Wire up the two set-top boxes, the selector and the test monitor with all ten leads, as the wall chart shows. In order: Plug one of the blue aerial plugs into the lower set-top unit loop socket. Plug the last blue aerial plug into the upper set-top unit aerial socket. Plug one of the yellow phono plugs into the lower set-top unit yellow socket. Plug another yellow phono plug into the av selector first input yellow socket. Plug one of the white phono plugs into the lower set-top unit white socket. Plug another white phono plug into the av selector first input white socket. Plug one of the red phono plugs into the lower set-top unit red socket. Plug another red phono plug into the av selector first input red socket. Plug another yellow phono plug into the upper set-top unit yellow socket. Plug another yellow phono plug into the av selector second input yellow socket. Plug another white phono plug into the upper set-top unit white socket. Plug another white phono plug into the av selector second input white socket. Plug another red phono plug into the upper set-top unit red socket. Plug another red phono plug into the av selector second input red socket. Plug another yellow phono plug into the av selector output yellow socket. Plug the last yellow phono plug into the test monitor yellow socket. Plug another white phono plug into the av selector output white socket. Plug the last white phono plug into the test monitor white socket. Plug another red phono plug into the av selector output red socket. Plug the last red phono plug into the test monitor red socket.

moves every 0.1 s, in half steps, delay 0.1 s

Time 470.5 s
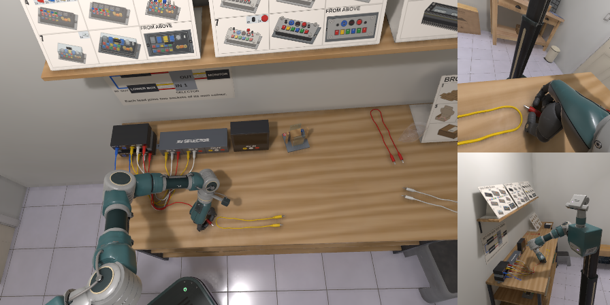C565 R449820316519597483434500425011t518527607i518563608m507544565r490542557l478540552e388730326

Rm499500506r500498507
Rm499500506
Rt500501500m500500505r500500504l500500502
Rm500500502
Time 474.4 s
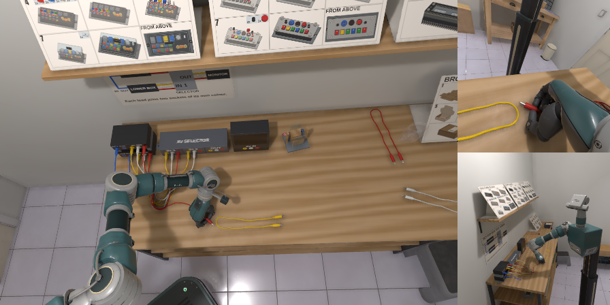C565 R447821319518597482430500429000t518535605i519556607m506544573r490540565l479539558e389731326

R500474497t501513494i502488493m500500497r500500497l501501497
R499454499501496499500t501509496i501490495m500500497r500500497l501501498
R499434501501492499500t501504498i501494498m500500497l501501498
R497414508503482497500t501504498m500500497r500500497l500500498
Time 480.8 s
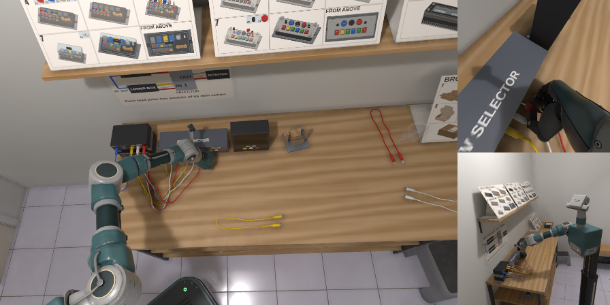C565 R438816386458589520591542501000t516536606i519555608m506545563r490543556l478542551e383717330

R492496524r500500499l501500500
R491496526t505521487
R491496526
R490496525
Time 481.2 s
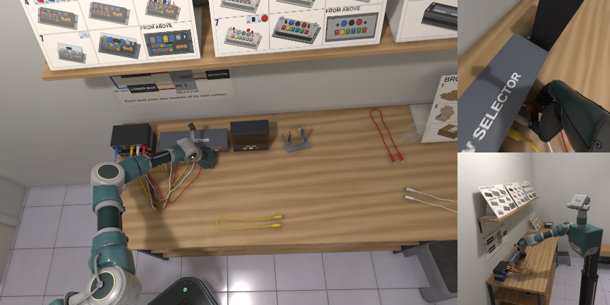C565 R439816387458589520591542501000t513537605i519556608m506545563r490543556l478542551e384718330

hold
hold
hold
R486496518
R489496518
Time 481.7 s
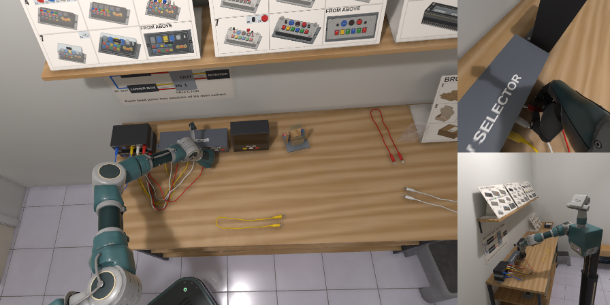C565 R439816388458589520591542501000t511537605i519556608m506545563r490543556l478542551e385718330

R489496521
R487496522
R486496523
R484496525
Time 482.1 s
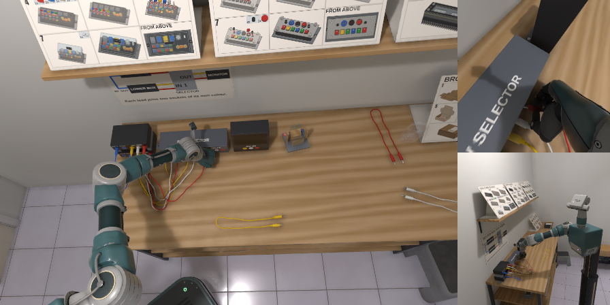C565 R440817388458589520591542501000t511537605i519556608m506545563r490543556l478542551e385718330

hold
hold
hold
hold
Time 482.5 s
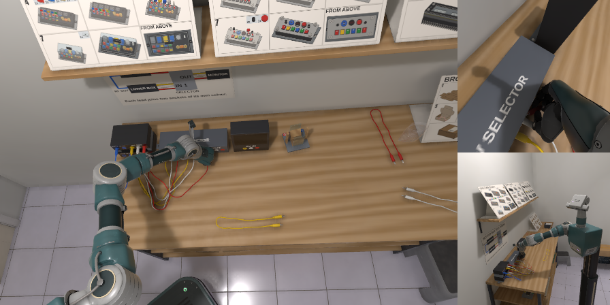C565 R438817391458588520590543502000t506538604i519552607m506545563r490543556l478542551e385719330

hold
Ri504484487
R499496496t514516491i503486489m500500499
R501498486t515515492i503487490
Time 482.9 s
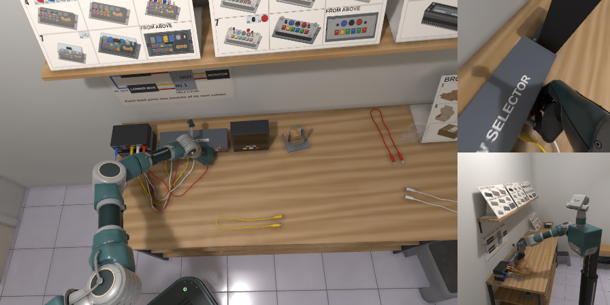C565 R437816391458588520590543502000t506538604i519552607m506545563r490543556l478542551e385718330

R500498473t514513493i502488491
R501496462t514510495i502491494l500500499
R500490452t511506497i501494496m500500499r500501499e482478498
R503486444503502500500t507506497i501494496r500500499
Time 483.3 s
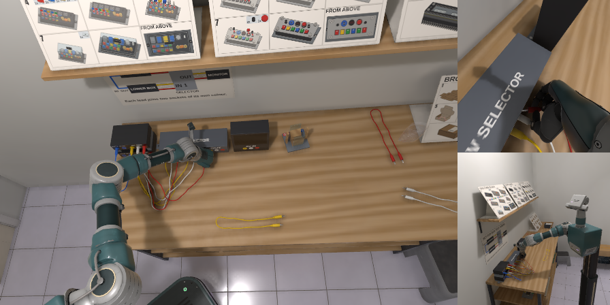C565 R438816386458589520591542502000t514535606i519555609m506545562r490543556l478542551e381715329

R502482442m500500501
R503480446500502500500t500506497m500500501
R502482455500502500500
R502488466
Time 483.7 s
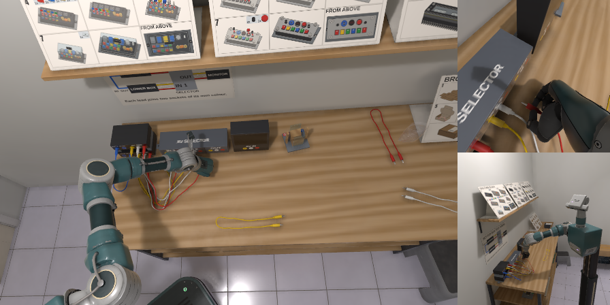C565 R438812375459588522591542501001t516535606i519556609m506545562r490543555l478542550e376710328

R501492477
hold
hold
hold
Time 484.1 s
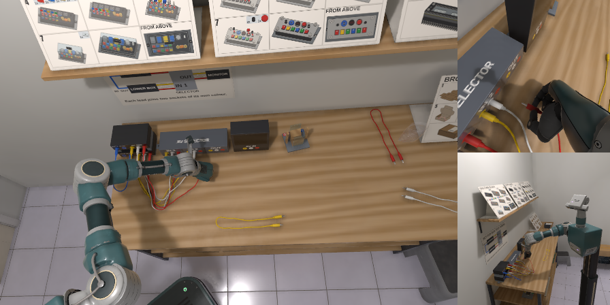C565 R438811371459588522591542501001t516535606i519556609m506545562r490543555l478542550e375710328

Rt500506498l500500501
hold
R499506511503502500500
R497516530506504500500t501506497i501493496
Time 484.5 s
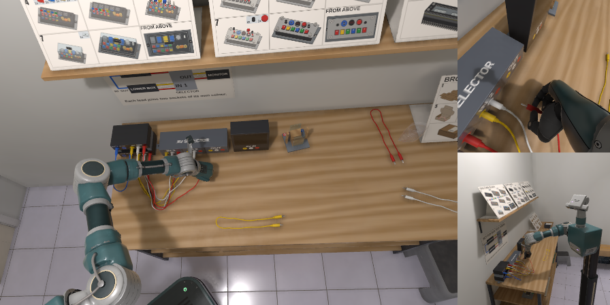C565 R438812372459588523591542501001t515535606i519556608m506545562r490543555l477542551e376710328

R496520544506504500500
R497518548506504500500l501500500
R499510541
R500502527
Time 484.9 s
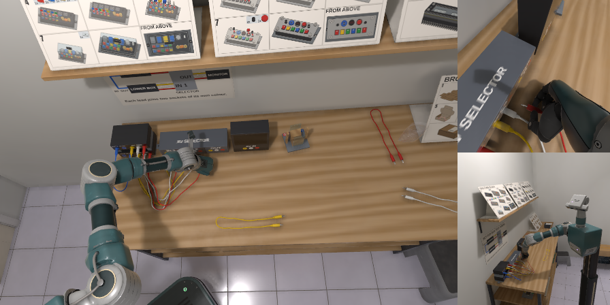C565 R438816382459587527591542500001t515535606i519556608m506545562r490543555l478542551e380714329

R499498511
hold
hold
hold
hold
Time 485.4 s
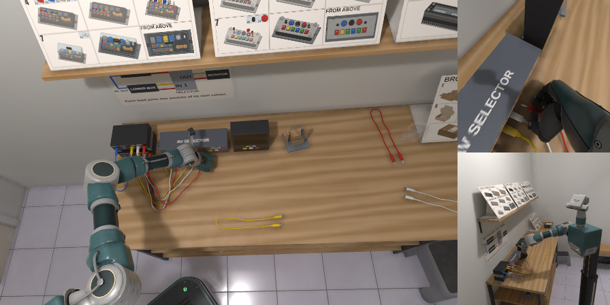C565 R438816384459587527591542500001t515535606i519556608m506545562r490543555l478542551e381715329

R499496501497508500500
R498496507494514500500e508500503
R498496510496510498500
R501498510
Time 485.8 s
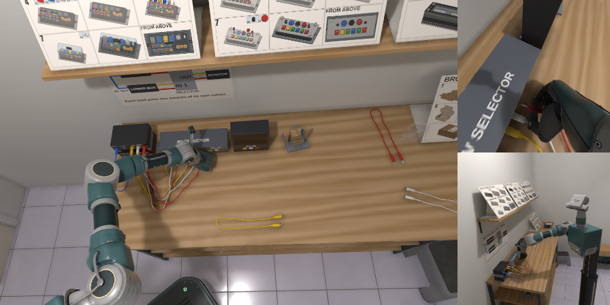C565 R438816386461588527590542493001t514535606i519556608m506545562r490543555l478542551e381714330

R500498508500500500500
R500498506
R500496506
R500496506
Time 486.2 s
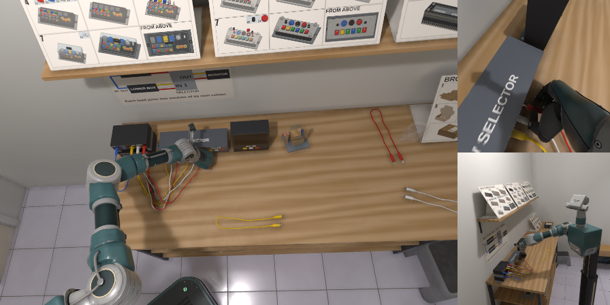C565 R438816388461588527590542493001t514535606i519556608m506545562r490543555l478542551e382715330

hold
R499498501r500500501
Rt501507496i502491495
Rt501508496i502490495
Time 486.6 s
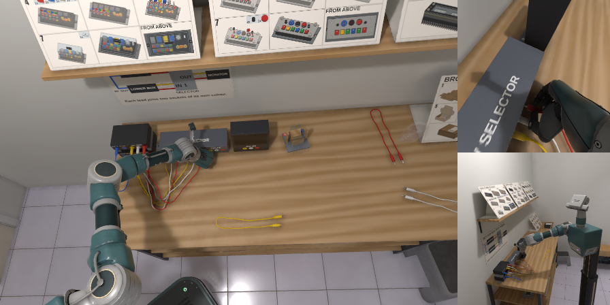C565 R438816388461588527590542493000t514535606i519556608m506545562r490543556l478542551e382716330

R499498501t502511494i503488492m500500501
R495496507t503517490i503482488
R494496514t504521487i505479484
R493496517
